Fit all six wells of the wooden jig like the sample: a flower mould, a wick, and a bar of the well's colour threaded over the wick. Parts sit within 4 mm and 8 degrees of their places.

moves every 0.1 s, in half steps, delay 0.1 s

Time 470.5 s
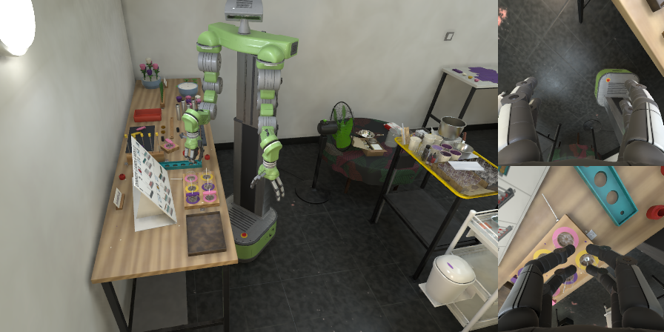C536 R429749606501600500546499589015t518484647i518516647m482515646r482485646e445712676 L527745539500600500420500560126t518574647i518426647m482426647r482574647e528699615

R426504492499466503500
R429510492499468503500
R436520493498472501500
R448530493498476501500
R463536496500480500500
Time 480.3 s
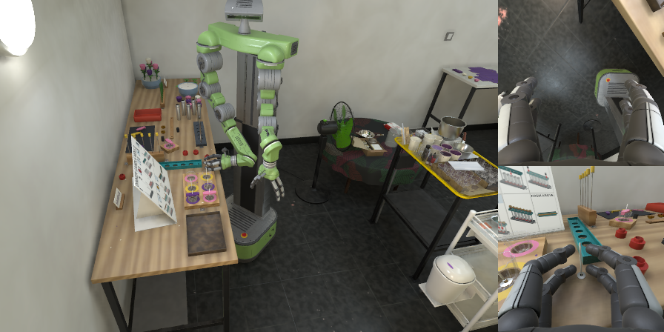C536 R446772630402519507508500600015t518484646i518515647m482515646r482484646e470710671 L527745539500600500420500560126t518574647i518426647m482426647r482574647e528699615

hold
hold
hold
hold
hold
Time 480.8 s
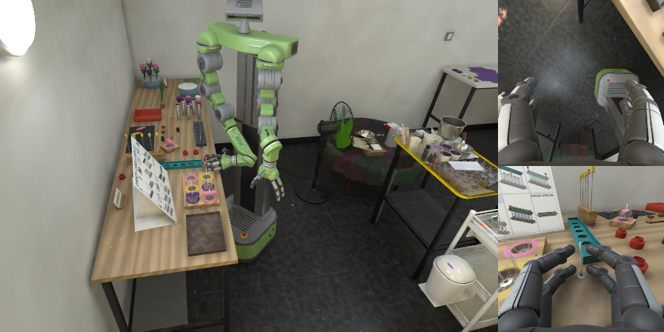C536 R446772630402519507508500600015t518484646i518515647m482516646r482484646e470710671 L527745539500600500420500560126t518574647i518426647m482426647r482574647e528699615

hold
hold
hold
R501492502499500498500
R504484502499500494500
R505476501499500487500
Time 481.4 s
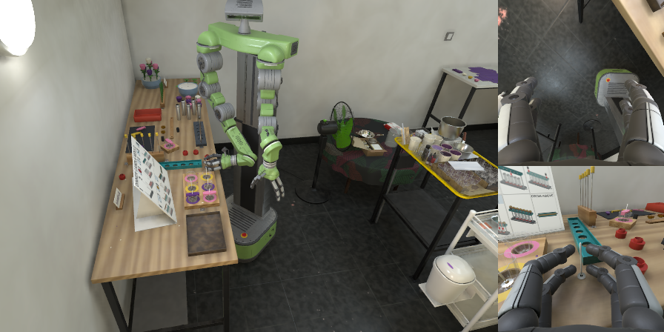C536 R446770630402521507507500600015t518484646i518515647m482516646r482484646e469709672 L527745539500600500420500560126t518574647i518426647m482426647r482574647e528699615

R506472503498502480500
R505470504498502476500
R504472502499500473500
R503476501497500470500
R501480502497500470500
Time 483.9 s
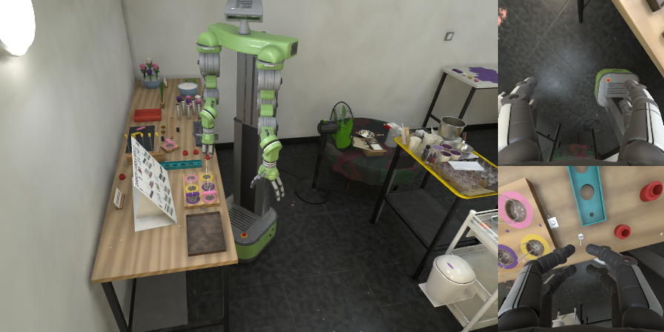C536 R449756630498600500508500600015t518484646i518515647m482516646r482484646e449701707 L527745539500600500420500560126t518574647i518426647m482426647r482574647e528700614

R499500503500500496500
hold
Re500516496
hold
hold
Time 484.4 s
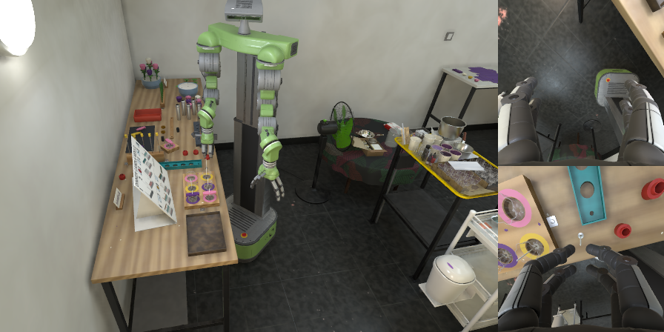C536 R449756630500600500508500600015t518484646i518515647m482516646r482484646e449702707 L527745539500600500420500560126t518574647i518426647m482426647r482574647e528700614

R501508502
R503518501
R504526502
R502528503
R501526502
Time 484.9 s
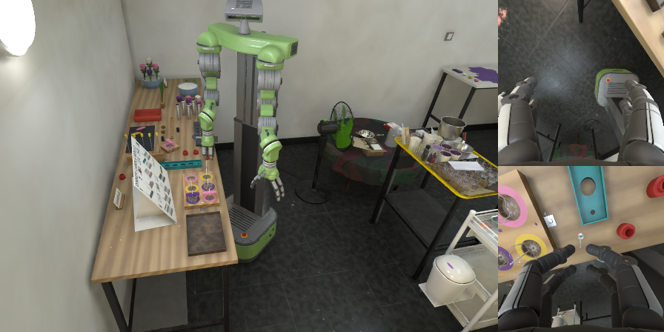C536 R450761630500600500508500600015t518484646i518515647m482516646r482484646e449704707 L527745539500600500420500560126t518574647i518426647m482426647r482574647e528700614

R501518502
R499510503
hold
R501500502
hold
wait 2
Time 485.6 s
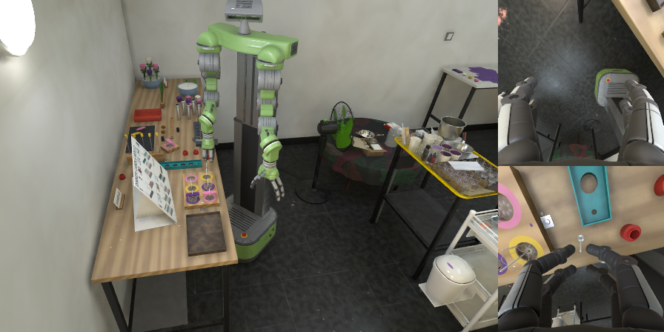C536 R450764630500600500508500600015t518484646i518515647m482516646r482484646e449705707 L527745539500600500420500560126t518574647i518426647m482426647r482574647e528700614

R502500503
Re501508497
hold
hold
R500498500
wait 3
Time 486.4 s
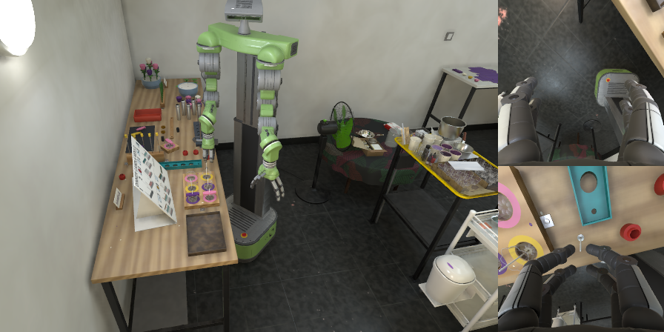C536 R450764630500600500508500600015t518484646i518515647m482516646r482484646e449706707 L527745539500600500420500560126t518574647i518426647m482426647r482574647e528700614

hold
R500498500
hold
R501500502
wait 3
Rt500504500i500495500m500495500r500504500
hold
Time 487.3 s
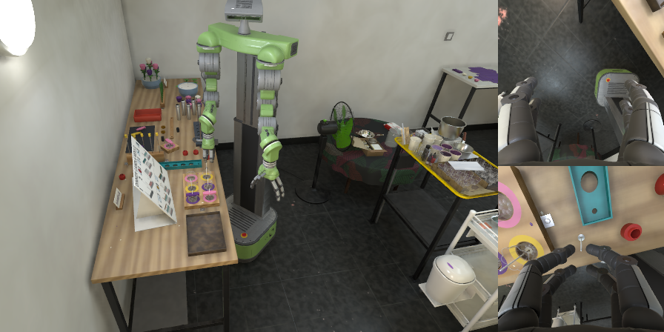C536 R450764630500600500508500600015t518484646i518515647m482516646r482484646e449706707 L527745539500600500420500560126t518574647i518426647m482426647r482574647e528700614

Rt500504500i500495500
Rt500504500i500495500m500495500r500504500
Rt500504500i500495500m500495500r500504500
Rt500504500i500495500m500495500r500504500
Rt500504500i500495500m500495500r500504500
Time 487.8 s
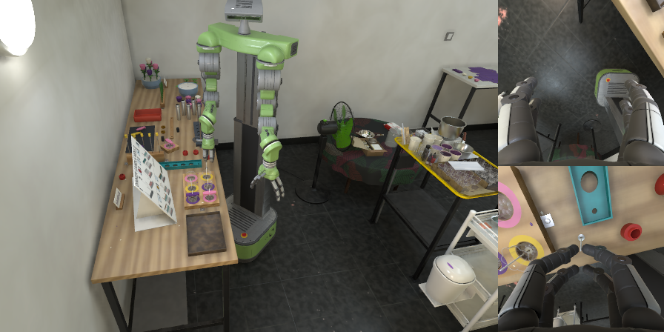C536 R450764629500600500508500600001t518491646i518508647m482508647r482490646e449706707 L527745539500600500420500560126t518574647i518426647m482426647r482574647e528700614

Rt500499500i500499500r500504500
Rt500501500i500498499m500499500r500502500
Rt500502499i500496498m500498498
Rr500502499
Rt500503499m500497499
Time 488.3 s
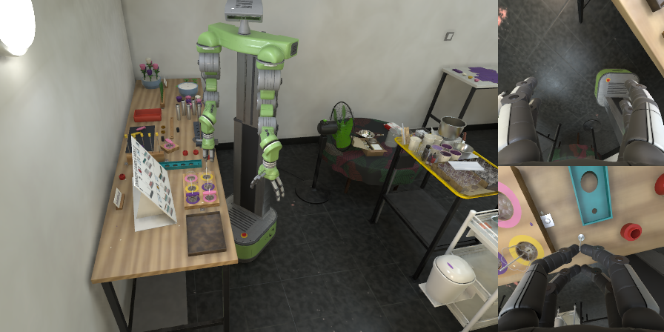C536 R450764630500600500508500600000t518492647i518507647m482506646r482492647e449706707 L527745539500600500420500560126t518574647i518426647m482426647r482574647e528700614

hold
hold
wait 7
R499490503
R498480501
R499470498
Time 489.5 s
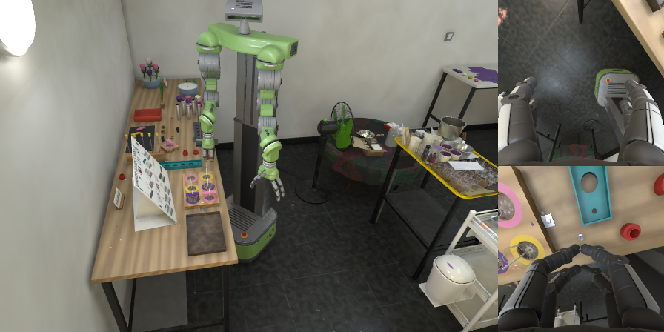C536 R450762629500600500508500600000t518492647i518507647m482506647r482492647e449705706 L527745539500600500420500560126t518574647i518426647m482426647r482574647e528700614

R497462495
R489456485
R481454471500502500500
R475454457500504500500
R469458446
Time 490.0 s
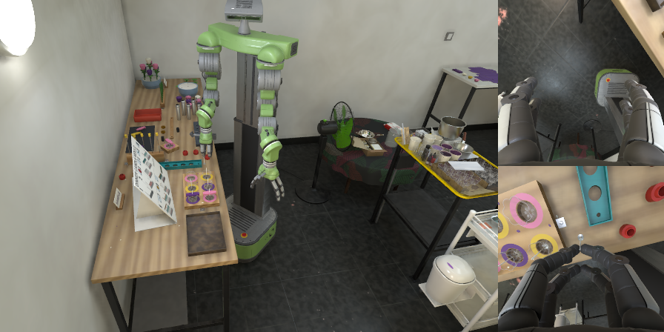C536 R446751623500600500509500600000t518492647i518507647m482506647r482492647e449701699 L527745539500600500420500560126t518574647i518426647m482426647r482574647e528700614

R465468439500502500500
R465478439500504500500
R466488444
R469496449
R474500455498502501500
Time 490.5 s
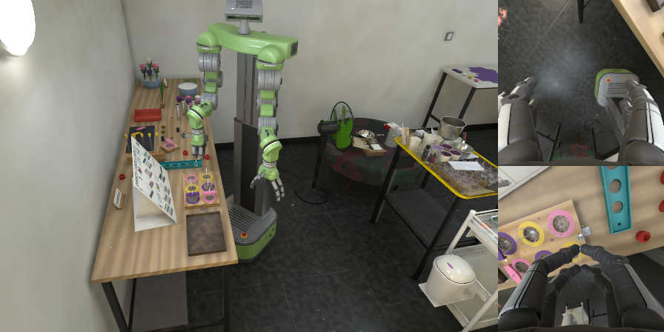C536 R437746607501600501511499599000t518492647i518507647m482506647r482492647e447699681 L527745539500600500420500560126t518574647i518426647m482426647r482574647e528700615

R475504461
R480508470498502501500
R486510476
R489508485
R492506491
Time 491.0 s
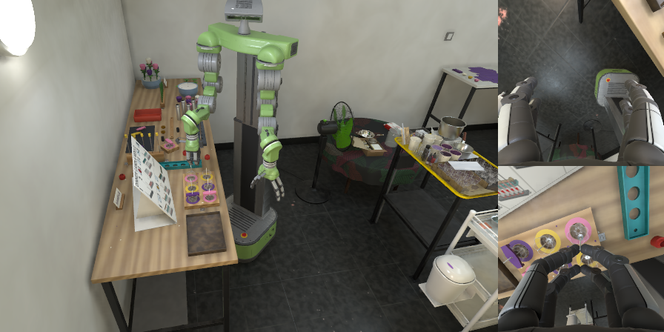C536 R433748598500600501513499599000t518492647i518507647m482506647r482492647e445699673 L527745539500600500420500560126t518574647i518426647m482426647r482574647e528700615

hold
R499502503
hold
hold
R499508503
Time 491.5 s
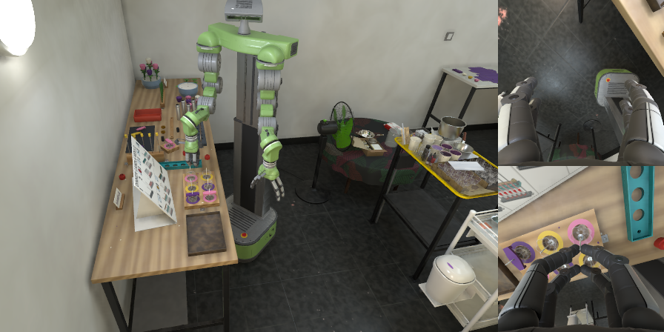C536 R432749597500600500513500599000t518492647i518507647m482506647r482492647e445699672 L527745539500600500420500560126t518574647i518426647m482426647r482574647e528700615

R499518503
R499526503
R501534502
R501534502
R500530504
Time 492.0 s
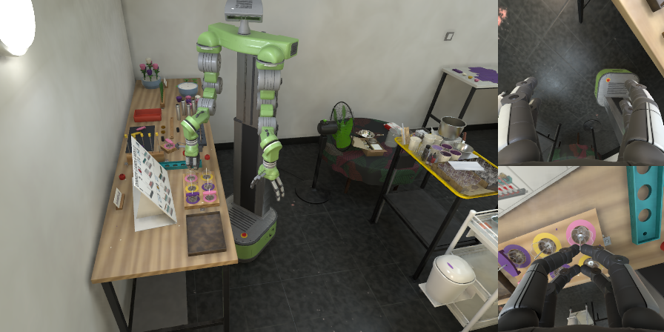C536 R432756597500600500513500599000t518492647i518507647m482506647r482492647e445703673 L527745539500600500420500560126t518574647i518426647m482426647r482574647e528700615

R500524504
R499518503
R499508503
hold
hold
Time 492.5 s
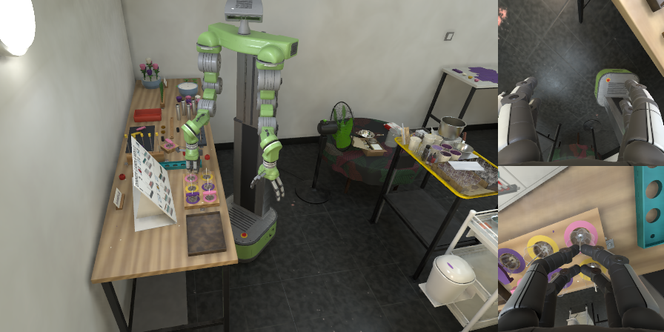C536 R432760597500600500513500599000t518492647i518507647m482506647r482492647e445704673 L527745539500600500420500560126t518574647i518426647m482426647r482574647e528700615

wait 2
Rt500501499i500498499m500499499r500501499
Rt500499500i500499500m500499500r500501500
Ri500501500m500501500r500499500
Rt500498500i500502500m500502500r500498500
Rt500498500i500503500m500503500r500497500
Rt500497500i500503500m500504500r500497500
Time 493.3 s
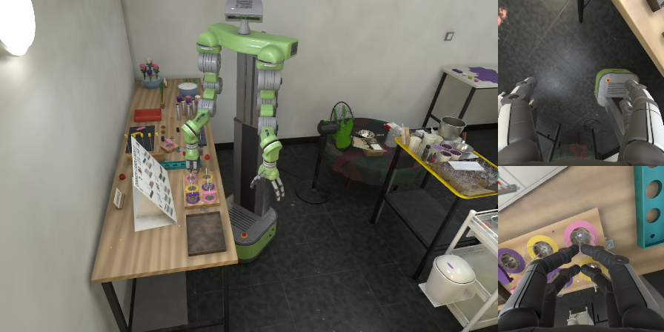C536 R432760597500600500513500599002t518490647i518508647m482507647r482491647e445704673 L527745539500600500420500560126t518574647i518426647m482426647r482574647e528700615

Rt500494500i500508500m500509500r500494500
Rt500495500i500506500m500507500
Rt500497500
hold
hold
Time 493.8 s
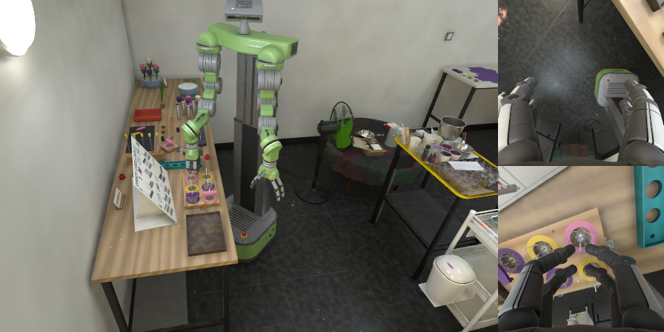C536 R432760597500600500513500599015t518484647i518515647m482515647r482484647e445704673 L527745539500600500420500560126t518574647i518426647m482426647r482574647e528700615

hold
R499486503t500495500i500505500m500505500r500495500
R498470501i500506500m500506500
R496454500500502500500
R489442497500504500500
R471434486500512500500
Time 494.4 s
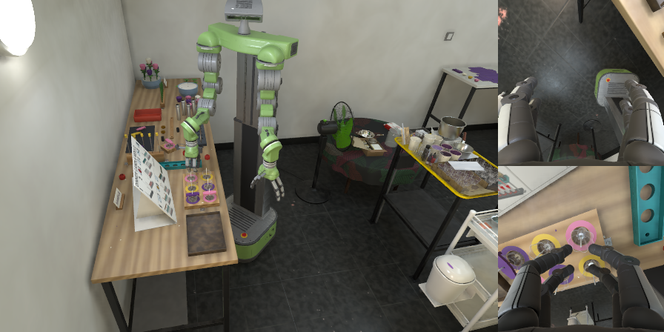C536 R432753597500600500514500599025t518480647i518520647m482521647r482480647e445701672 L527745539500600500420500560126t518574647i518426647m482426647r482574647e528700615

R452430477500518500500
R434430473500524500500
R423430475500528500500
R417430480500530500500
R417430488500530500500
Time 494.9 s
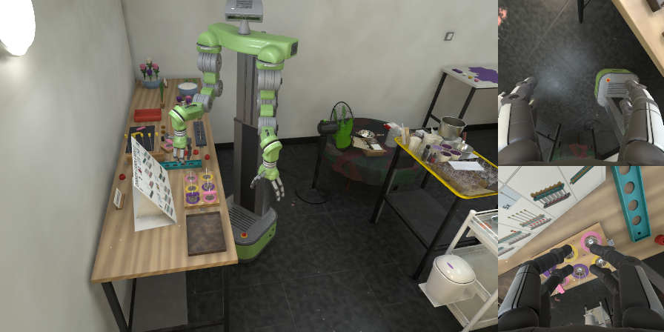C536 R416735590500600500533500594026t518479647i518521647m482521647r482479647e437688661 L527745539500600500420500560126t518574647i518426647m482426647r482574647e528700615

R416430497500530500500
R416428506498530501500
R417430513499530503500
R417430520501530502500
R419432528500532500500
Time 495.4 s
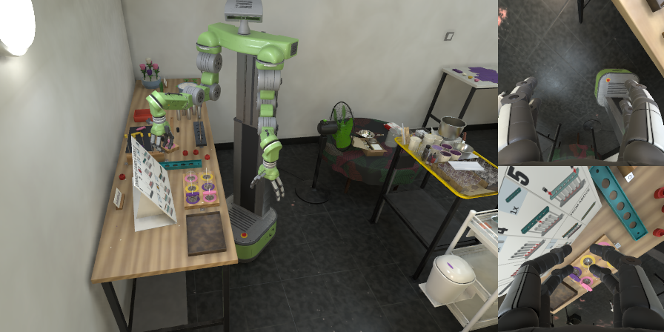C536 R393716590500600500558500581026t518479647i518521647m482521647r482479647e427674656 L527745539500600500420500560126t518574647i518426647m482426647r482574647e528700615

R420434534500532500500
R423444542500532500500
R422454549499532503500
R426470556499534503500
R431480560501534502500
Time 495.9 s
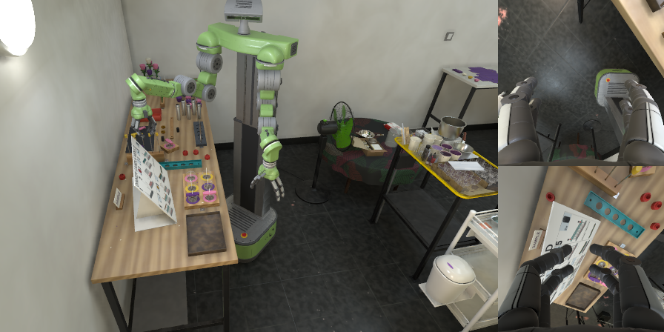C536 R372701600500600499580500560026t518479647i518521647m482521647r482479647e417662658 L527745539500600500420500560126t518574647i518426647m482426647r482574647e528700615

R435488564500534500500
R440498569500532500500
R443510574500532500500
R447520576501534502500
R452532578501534502500
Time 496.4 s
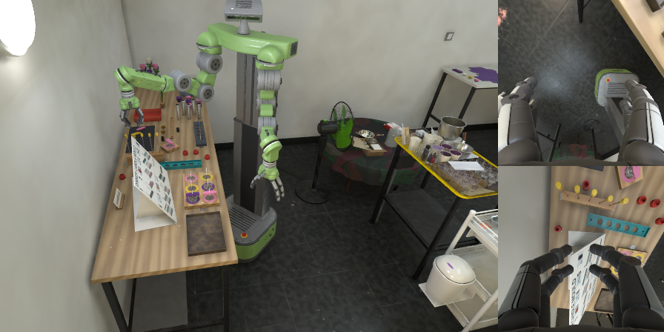C536 R354701618501600499595499532026t518479647i518521647m482521647r482479647e411662666 L527745539500600500420500560126t518574647i518426647m482426647r482574647e528700615

R456542580500534500500
R460546583500534500500
R463548584501532502500
R467548583501532502500
R472546585500534500500
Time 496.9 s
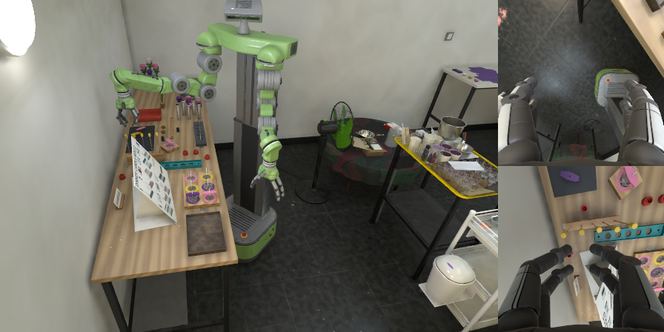C536 R343713639500600499600500501026t518479647i518521647m482521647r482479647e408670676 L526745539500600500420500560126t518574647i518426647m482426647r482574647e528700615

R475546586500534500500
R475546586501534502500
R477546585501532502500
R478546586500532500500
R481546587502534499500
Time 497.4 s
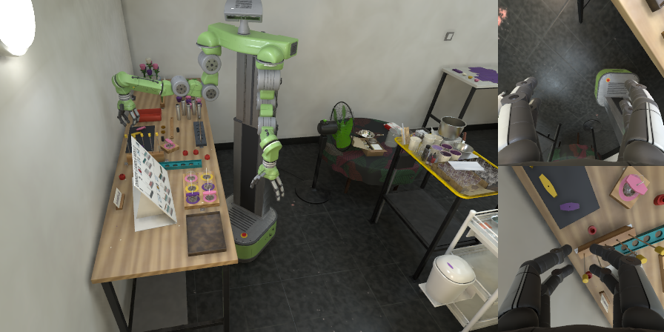C536 R335726662500600499595500470026t518479647i518521647m482521647r482479647e408678685 L526745539500600500420500560126t518574647i518426647m482426647r482574647e528700615

R481546587503534501500
R481546587501534502500
R481546587501534502500
R481546587501532502500
R481546587501532502500
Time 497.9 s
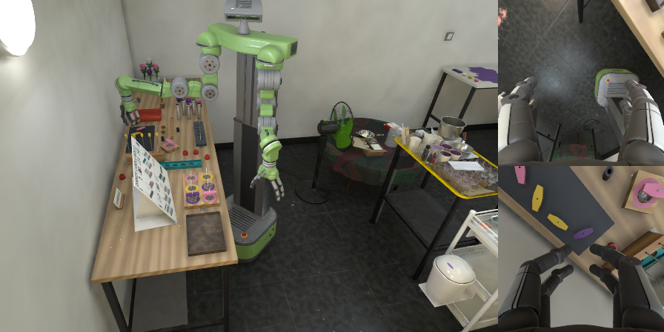C536 R329739685500600500581499441026t518479647i518521647m482521647r482479647e405683694 L526745539500600500420500560126t518574647i518426647m482426647r482574647e528700615

R478548591501534502500
R478548591501534502500
R479546588501530502500
R479544581501528502500
R481542568501522502500
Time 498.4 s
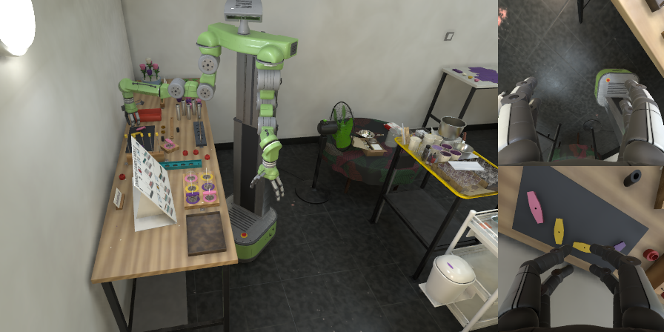C536 R323752709500600500560499420026t518479647i518521647m482521647r482479647e398687703 L526745539500600500420500560126t518574647i518426647m482426647r482574647e528700615

R486544552501518502500
R493542532501512502500
R497538515
R500530507501502502500
R501522502
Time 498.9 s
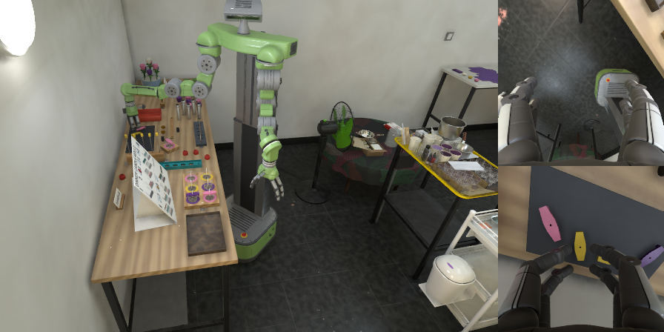C536 R319764719500600500550499413026t518479647i518521647m482521647r482479647e394690707 L526745539500600500420500560126t518574647i518426647m482426647r482574647e528700615

R502510499
hold
R503498501
hold
hold
hold
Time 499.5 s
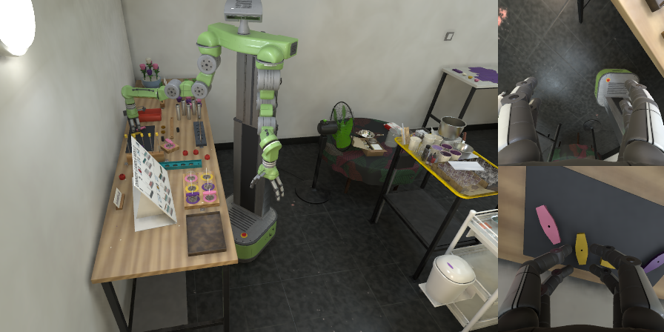C536 R319766720500600500550500413026t518479647i518521647m482521647r482479647e394690707 L526745539500600500420500560126t518574647i518426647m482426647r482574647e528700615

R503498498
R505498497
hold
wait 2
R503506501500498500500
R504518502500496500500
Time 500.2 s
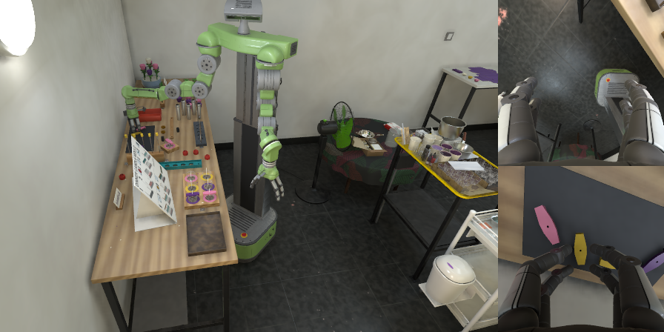C536 R320767719500600500550500413026t518479647i518521647m482521647r482479647e395691706 L526745539500600500420500560126t518574647i518426647m482426647r482574647e528700615

R505528501500496500500
R503530501
R502526499
R503518501
R503508501
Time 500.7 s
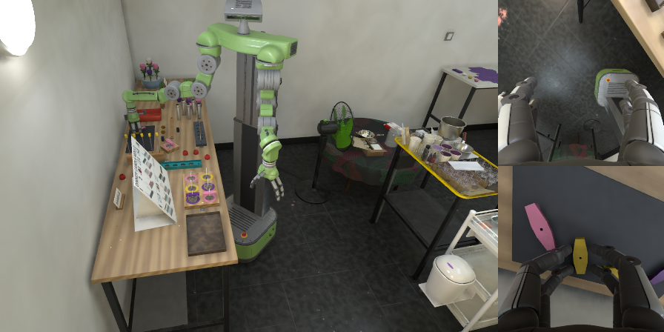C536 R320774719500600500552500414026t518479647i518521647m482521647r482479647e394693706 L526745539500600500420500560126t518574647i518426647m482426647r482574647e528700615

hold
hold
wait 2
Rt500506500i500494500m500494500r500506500
hold
Rt500506500i500494500m500494500r500506500
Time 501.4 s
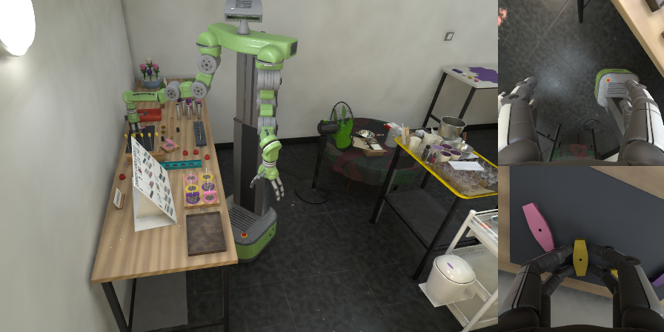C536 R320775719500600500552500414018t518483647i518518647m482518647r482483647e394693707 L526745539500600500420500560126t518574647i518426647m482426647r482574647e528700615

hold
R503500501t500504498i500493497m500494497r500506497
Rm500493497
hold
Rm500495498
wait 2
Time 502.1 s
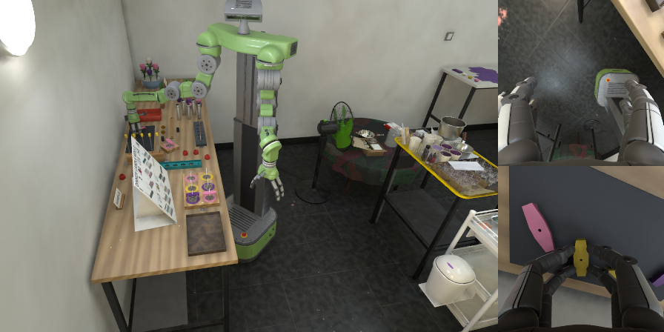C536 R320775719500600500552500414016t518484646i518516647m482517647r482484646e394693707 L526745539500600500420500560126t518574647i518426647m482426647r482574647e528700615

R503484501
R503468501
R503452501
R503438498
R506428487
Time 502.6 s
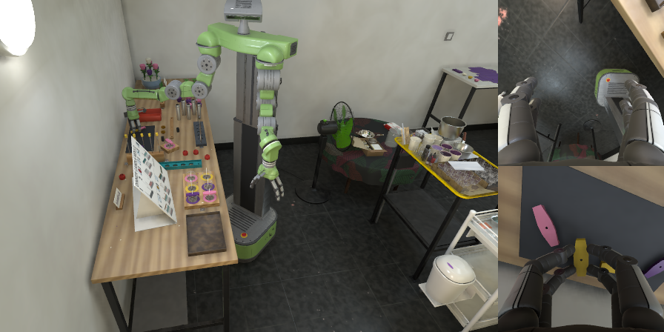C536 R320766719500600500552500414016t518484646i518516647m482517646r482484646e396691706 L526745539500600500420500560126t518574647i518426647m482426647r482574647e528700615

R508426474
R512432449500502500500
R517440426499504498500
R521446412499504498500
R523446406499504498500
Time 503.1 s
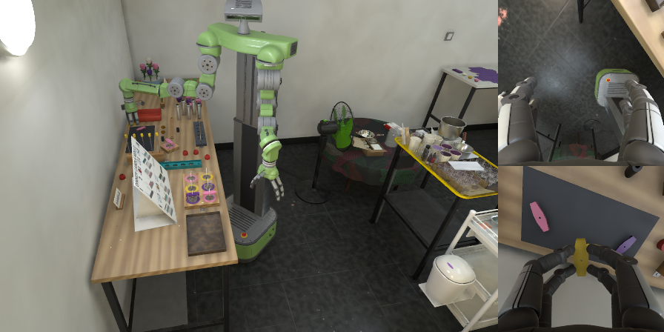C536 R323748704499600500550501413016t518484646i518516647m482517646r482484646e401685700 L526745539500600500420500560126t518574647i518426647m482426647r482574647e528700615

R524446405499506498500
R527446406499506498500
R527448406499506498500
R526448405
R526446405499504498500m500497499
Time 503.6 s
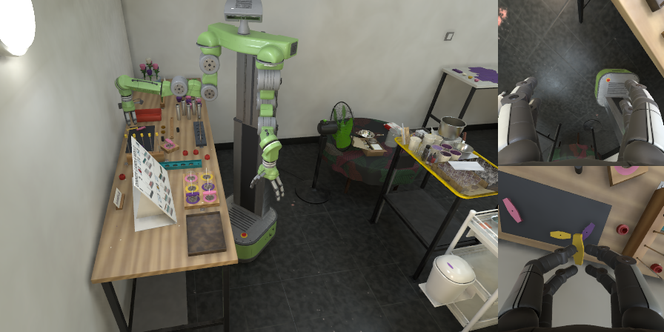C536 R330734679499600501546501411008t518487645i518511645m482512645r482488645e406678690 L526745539500600500420500560126t518574647i518426647m482426647r482574647e528700615

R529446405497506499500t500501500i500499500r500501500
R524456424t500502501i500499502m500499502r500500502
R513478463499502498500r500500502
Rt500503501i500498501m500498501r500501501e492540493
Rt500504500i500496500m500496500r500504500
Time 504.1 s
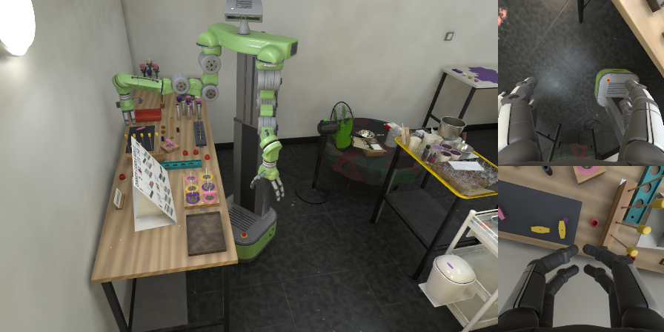C536 R335726663500600500543500410004t518490646i518510647m482511647r482489646e408673685 L527745539500600500420500560126t518574647i518426647m482426647r482574647e528700615

R501500502500500500500t500504500i500495500m500495500r500504500
Rt500500501i500501500m500501500r500499500
R500506504t500491500i500509500m500508500r500492500
R500516512t500487500i500514500m500513500r500487500
R498532517
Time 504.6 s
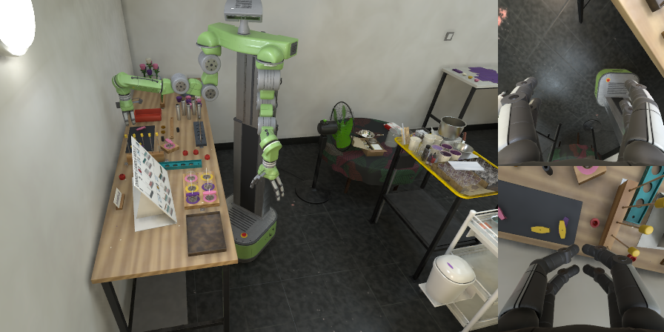C536 R334727664500600500543500410013t518485647i518514647m482514646r482485646e408674685 L526745539500600500420500560126t518574647i518426647m482426647r482574647e528700615

R495544524t500494500i500507500
R493558532498502501500
R493570536
R493578541
R492576539
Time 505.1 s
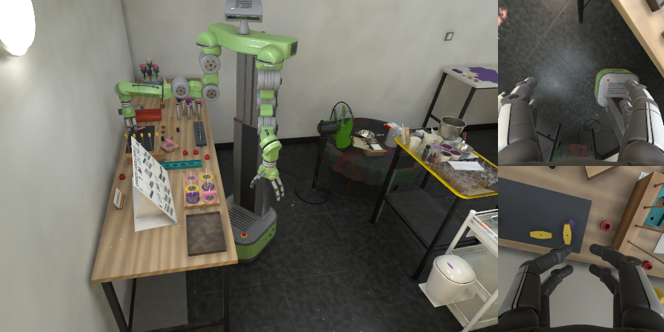C536 R332744672500600500542499409026t518479647i518521647m482521647r482479646e407682688 L526745539500600500420500560126t518574647i518426647m482426647r482574647e528700615

R495570535500502500500
R496564530
R498552524
R499542519
R500532512
